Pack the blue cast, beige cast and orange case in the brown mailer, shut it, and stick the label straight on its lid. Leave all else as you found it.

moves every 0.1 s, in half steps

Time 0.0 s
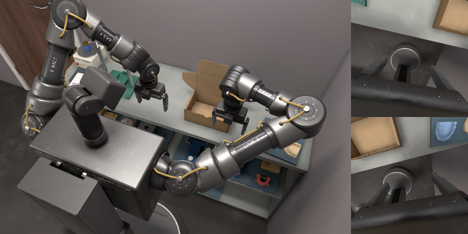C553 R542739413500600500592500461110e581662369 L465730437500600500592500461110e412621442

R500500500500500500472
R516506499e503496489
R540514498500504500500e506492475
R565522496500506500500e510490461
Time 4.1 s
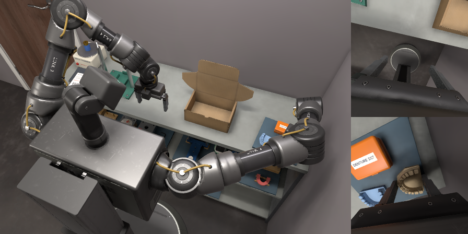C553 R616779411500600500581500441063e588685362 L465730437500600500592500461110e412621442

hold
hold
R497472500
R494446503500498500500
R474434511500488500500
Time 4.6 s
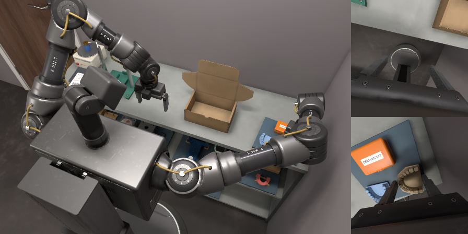C553 R615771412500600500582500443064e588682360 L465730437500600500592500461110e412621442

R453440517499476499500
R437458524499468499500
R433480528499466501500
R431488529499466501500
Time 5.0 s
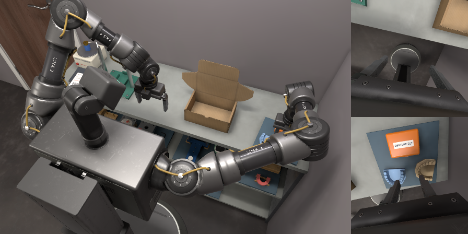C553 R601764417500600500593500464050e588676360 L465730437500600500592500461110e412621442

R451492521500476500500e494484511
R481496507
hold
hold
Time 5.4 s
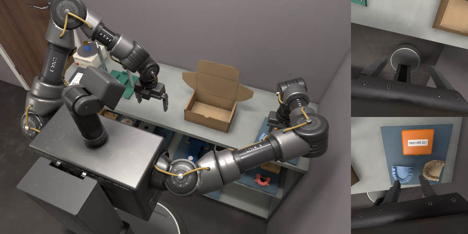C553 R597763419501600500596499471050e587674362 L465730437500600500592500461110e412621442

R515502522504506499526
R530504546509512497500
R543506566511516495500
R549506575514520495500
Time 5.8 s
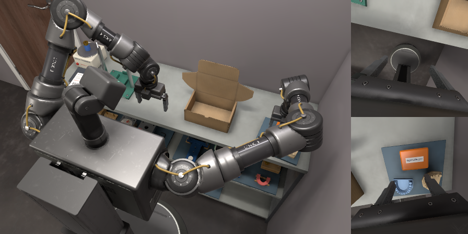C553 R604764430503600506592499462076e585676368 L465730437500600500592500461110e412621442

R542504565514518495500
R531502545510512496500
R518500525506506497500
R507500510
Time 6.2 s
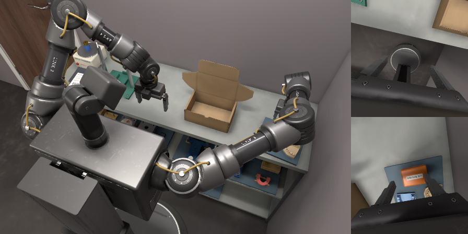C553 R610764438506599512589500454076e583679375 L465730437500600500592500461110e412621442

hold
hold
hold
R503500480499504501506
R507502455494508503500
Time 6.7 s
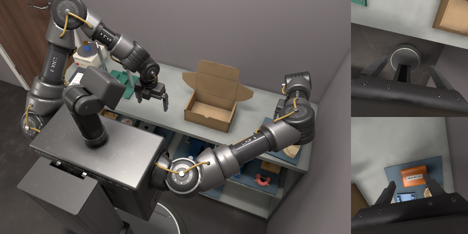C553 R610764437506599511589500453076e583679374 L465730437500600500592500461110e412621442

R510502435493512504500e514490462
R512504423491514505500
R512504417490516507500
R511506421490514507500
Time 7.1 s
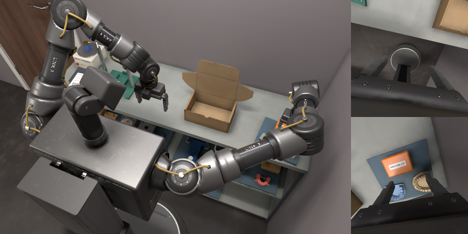C553 R613765421503600505583500445082e587678364 L465730437500600500592500461110e412621442

R509504439491510505500
R507502458493508504500
R503500477
R500500492
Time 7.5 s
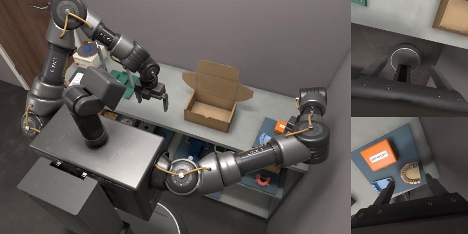C553 R614766411500600500580500440082e588678359 L465730437500600500592500461110e412621442

R500500497
hold
hold
hold
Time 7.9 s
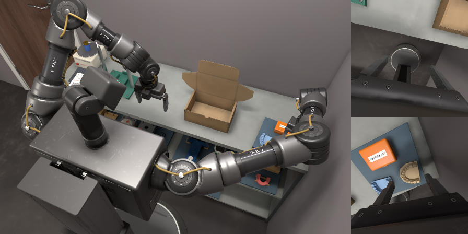C553 R615766411500600500580500440082e588679358 L465730437500600500592500461110e412621442

R500518500500502500500
R501538499500504500500
R503548497
R501546499
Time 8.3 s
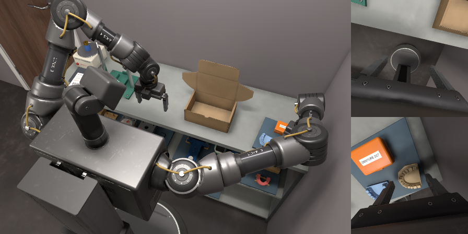C553 R615774410500600500579500438082e589682359 L465730437500600500592500461110e412621442

R500536497
R500524500
R500512500
hold
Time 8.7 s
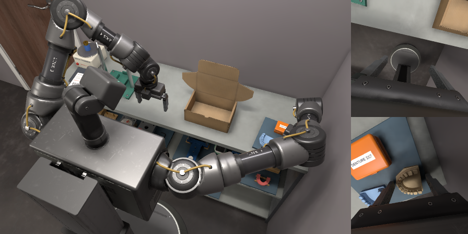C553 R615779410500600500579500438082e589686360 L465730437500600500592500461110e412621442

hold
R500498500500500500468
R500500500
hold
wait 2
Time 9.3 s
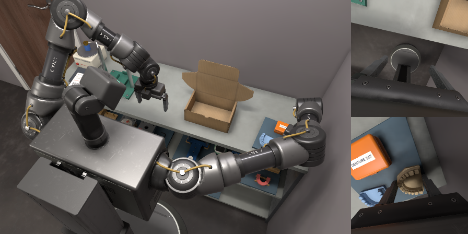C553 R615779410500600500579500438063e589686360 L465730437500600500592500461110e412621442

hold
hold
hold
R497472500
R494442503500498500500e499466493
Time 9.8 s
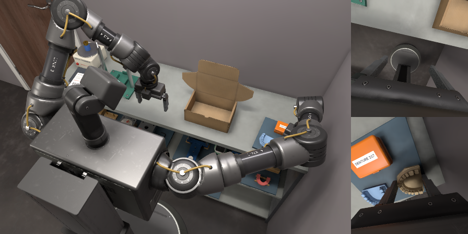C553 R615775410500600500579500439063e589685360 L465730437500600500592500461110e412621442

R476434512500488500500e496456498
R454440524500476500500e494462505
R442458532500468500500
R437476538500464500500
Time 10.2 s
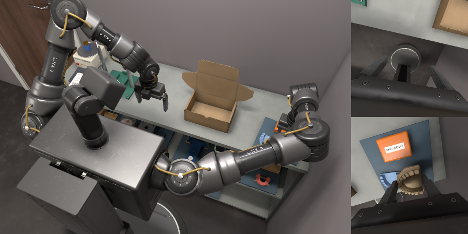C553 R605764416500600500589500455063e588677360 L465730437500600500592500461110e412621442

R435486539499464501500
R437486538499464501500
R434484538500464500500
R432484536500464500500
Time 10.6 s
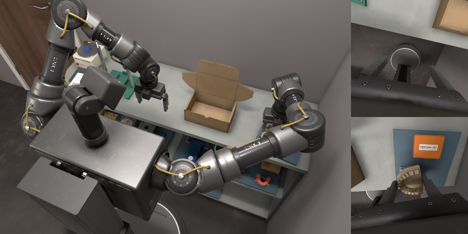C553 R591761424500600500598500481063e586674366 L465730437500600500592500461110e412621442

R435486536500464500500e483480535
R434486538500462500500e482480536
R434488538501464501500e480484538
R434488538501464501500
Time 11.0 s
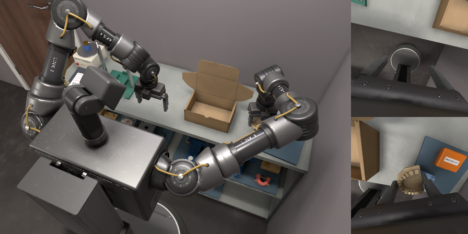C553 R577758433500600500600500508063e582670374 L465730437500600500592500461110e412621442

R435490536500464500500
R434492535500464500500
R432494536499464501500
R432496536499464501500
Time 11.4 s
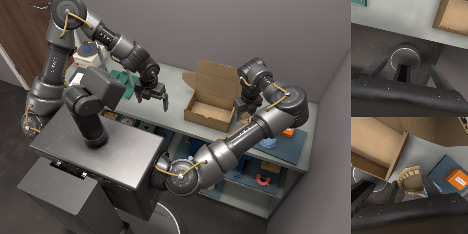C553 R562757441500600500594500535063e576668383 L465730437500600500592500461110e412621442

R434498538500464500500e466490549
R432498536500462500500e465488547
R434498535501464501500e465492544
R434500535501464501500e462494544
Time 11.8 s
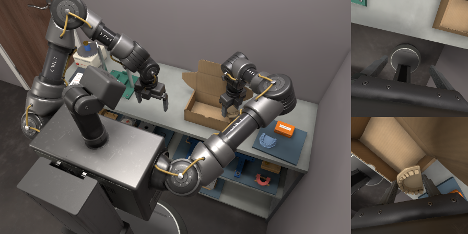C553 R548757449500600500580500560063e569666394 L465730437500600500592500461110e412621442

R432500536500464500500
R432498536500464500500
R432498536500464500500
R435498536501464499500
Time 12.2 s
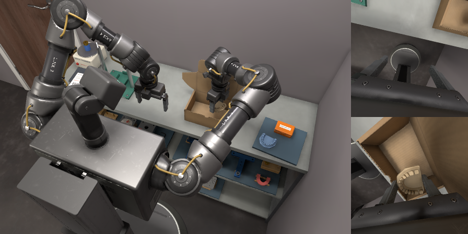C553 R533757457500600500560500580063e559665404 L465730437500600500592500461110e412621442

R435500536503464500500
R438500534501466501500
R448498527500474500500e457494530
R465498519500482500500e465492522
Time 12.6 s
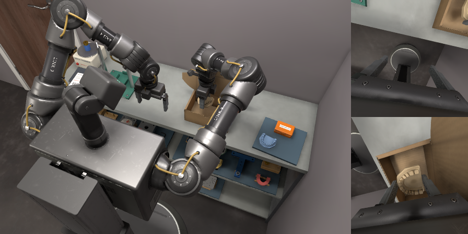C553 R522757463500600500542500591063e549665412 L465730437500600500592500461110e412621442

R481498509500490500500
R493498504500496500500
hold
R500500500
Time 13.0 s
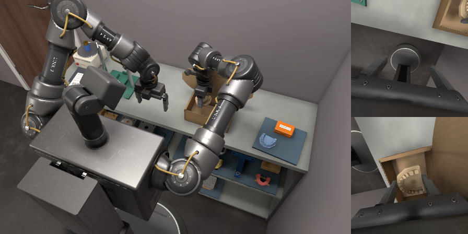C553 R519757464500600500538500593063e546664414 L465730437500600500592500461110e412621442

hold
hold
R500524500
R500550500
R500570500
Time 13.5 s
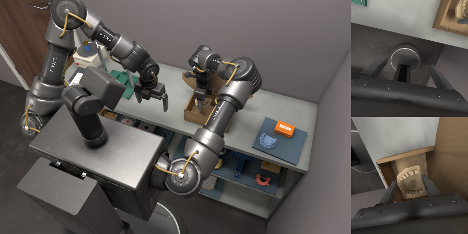C553 R519762464500600500538500593063e546668415 L465730437500600500592500461110e412621442

R500574500
R499570499
R499558499
R499540499
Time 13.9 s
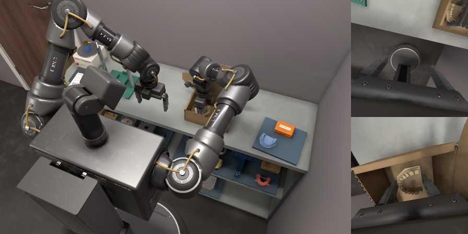C553 R519777464500600500538500593063e546679417 L465730437500600500592500461110e412621442

R499526499500500500510
R500512500e499504501
R500504500e500498500
Re500498500
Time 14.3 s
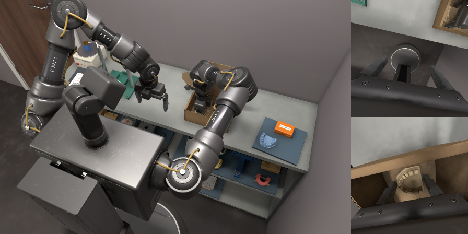C553 R519781464500600500538500593073e546681418 L465730437500600500592500461110e412621442

hold
hold
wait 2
R500472500
R500440500
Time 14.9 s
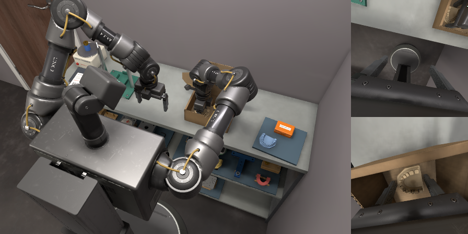C553 R519779464500600500538500593073e546679418 L465730437500600500592500461110e412621442

R500416500
R503406497e503430480
R517412486500500500500
R538430473
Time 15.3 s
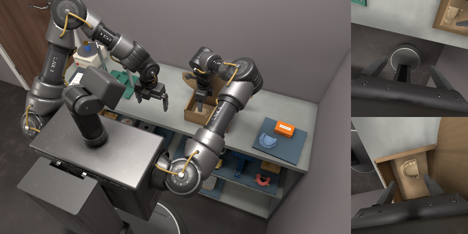C553 R520760463500600500538500593073e548666413 L465730437500600500592500461110e412621442

R562464458500502500500
R581492449500504500500
R588506445499504501500
R585506445499504501500e560498438
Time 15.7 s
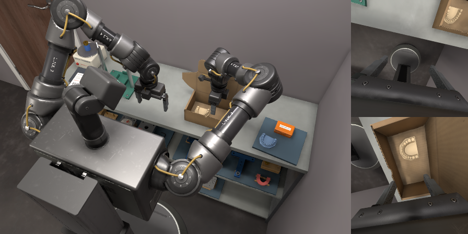C553 R536756453500600500540500592073e561663401 L465730437500600500592500461110e412621442

R588504445
R586504449499502499503
R591506453499504499500
R593508462500504500500
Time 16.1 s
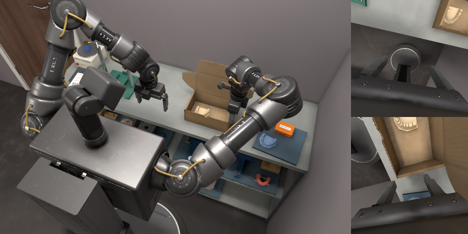C553 R555757441500600500542500591076e572664387 L465730437500600500592500461110e412621442

R600512472500504500500e531508454
R600512480500504500500e525516465
R601512490e522528477
R602514495499504499500
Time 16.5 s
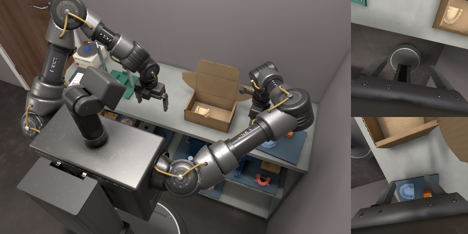C553 R578760437499600500544500590076e579668379 L465730437500600500592500461110e412621442

R602514497500504497500
R602512500501504499500
R599512500501504499500
R596512500
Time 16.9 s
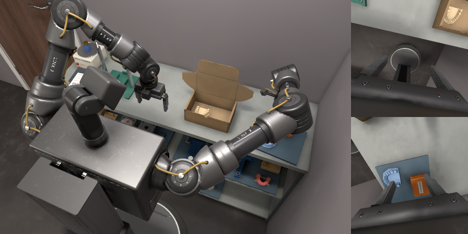C553 R600763436499600500547500588076e579673381 L465730437500600500592500461110e412621442

R578510501500502497500
R557508502
R528504501500502500500
R511500500
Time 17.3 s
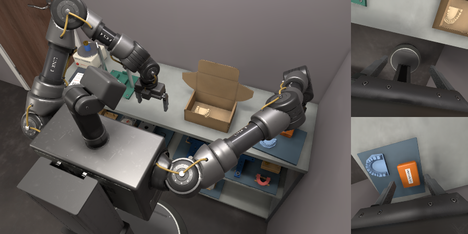C553 R613764436499600500548500588076e576678387 L465730437500600500592500461110e412621442

hold
hold
hold
R500518500e504520499
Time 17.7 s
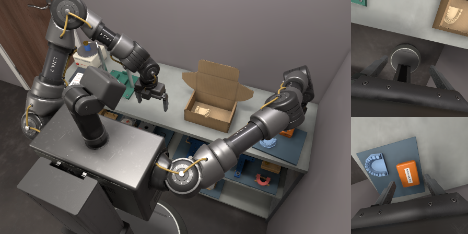C553 R613765436500600500548500588076e576678388 L465730437500600500592500461110e412621442

R499536499e506536500
R499548496
R500546500
R500538500
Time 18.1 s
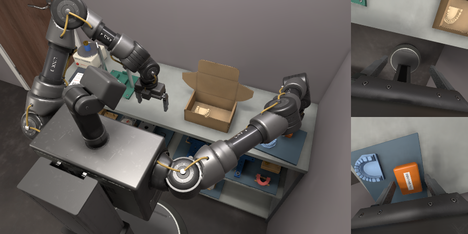C553 R613775436500600500548500588076e577685388 L465730437500600500592500461110e412621442

R497524500
R497512500
hold
hold
R500500500500500500468
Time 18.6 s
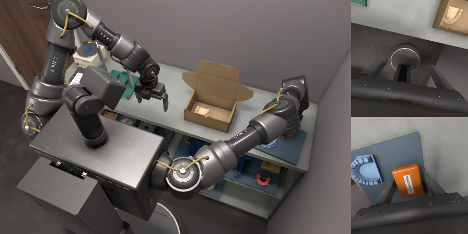C553 R613777436500600500548500587076e577688388 L465730437500600500592500461110e412621442

hold
hold
R500500500
hold
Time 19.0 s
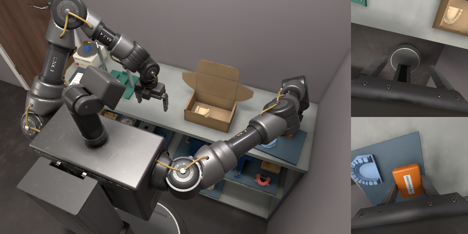C553 R613777436500600500549500587057e577688389 L465730437500600500592500461110e412621442

hold
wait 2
R500474500
R494446500
R472434502500498500500
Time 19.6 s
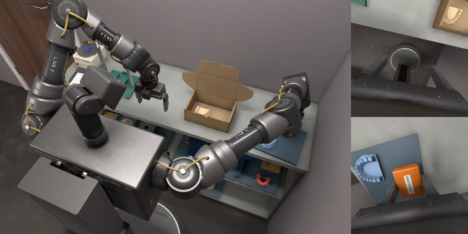C553 R613771436500600500548500587057e577684387 L465730437500600500592500461110e412621442

R448438503
R425454505500496500500
R409470509500496500500
R401478511499496501500
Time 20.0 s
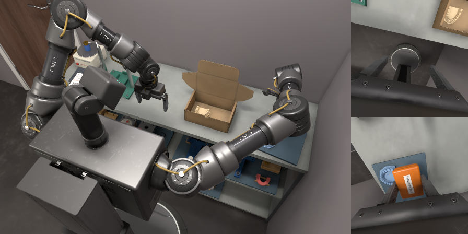C553 R597761437501600501546499589057e580675380 L465730437500600500592500461110e412621442

R402480510499496501500e496474496
R401482511499496501500e491472503
R399482513499496501500e487480515
R402484518499496501500e479476525
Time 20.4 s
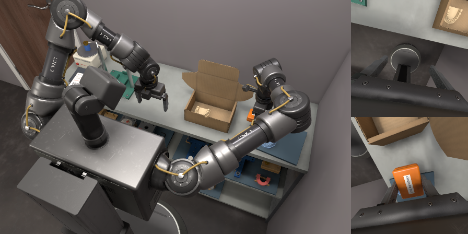C553 R576757440501600500543500590057e578671381 L465730437500600500592500461110e412621442

R403488525501496501500e471472536
R403492534501496501500e466482546
R407494538499494501500e462490553
R411496545e454496559
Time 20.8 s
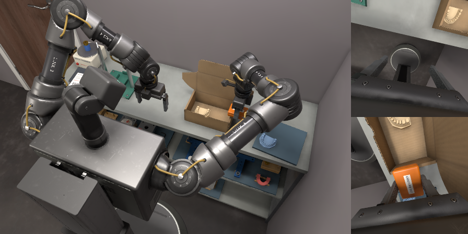C553 R555755447500600500540500592057e571666391 L465730437500600500592500461110e412621442

R418498547500496500500e453500558
R431500540e459500547
R450500528501498501500
R474500513
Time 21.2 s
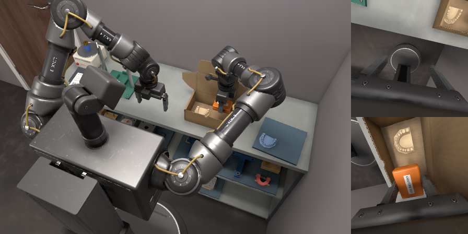C553 R540755455500600500538500592057e562666401 L465730437500600500592500461110e412621442

R491498505
hold
R500500500
hold
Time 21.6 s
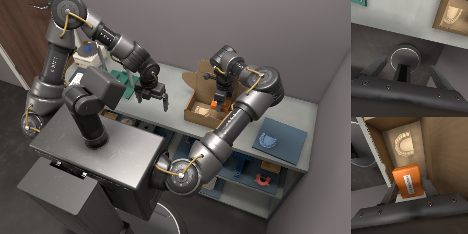C553 R539755456500600500538500592057e562666402 L465730437500600500592500461110e412621442

hold
R500524500
R500550500
R500570500
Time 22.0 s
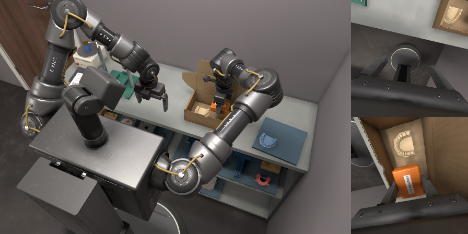C553 R539760456500600500538500593057e562670403 L465730437500600500592500461110e412621442

R499576501
R497570500
R499560499
R500542500
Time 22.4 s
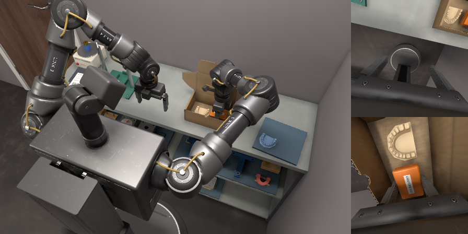C553 R539776456500600500538500593057e562680406 L465730437500600500592500461110e412621442

R500526500500498500510e494508505
R500512500e496500504
R500502500
hold
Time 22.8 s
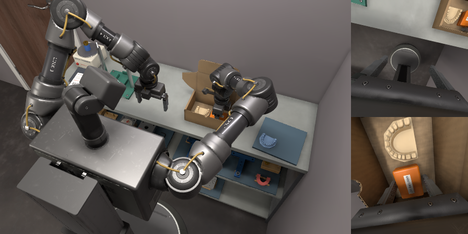C553 R539779456500600500537500593067e561682406 L465730437500600500592500461110e412621442

hold
hold
hold
R499474499
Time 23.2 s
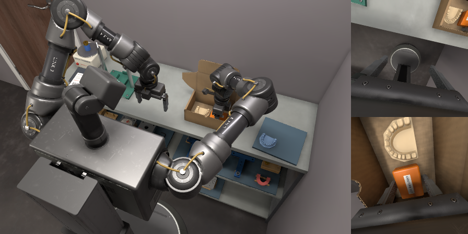C553 R539779456500600500537500593067e561682406 L465730437500600500592500461110e412621442

R499444499
R500422500
R503410497500502500500
R516416485
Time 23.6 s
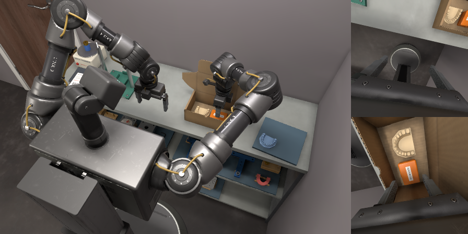C553 R540761455500600501538500593067e562672403 L465730437500600500592500461110e412621442

R532432470500504500500
R551460452500508500500e537470446
R566486438500510500500e547486436
R571498433499510501500e550498431
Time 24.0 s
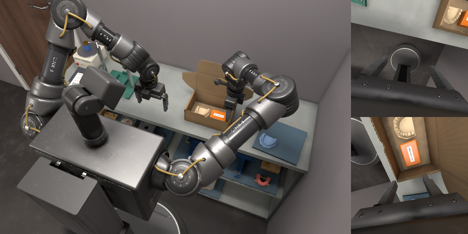C553 R551754444500600501543499590067e570666391 L465730437500600500592500461110e412621442

R573500434499510501515
R575504437499510499500
R577510441499510499500
R578520446500510500500
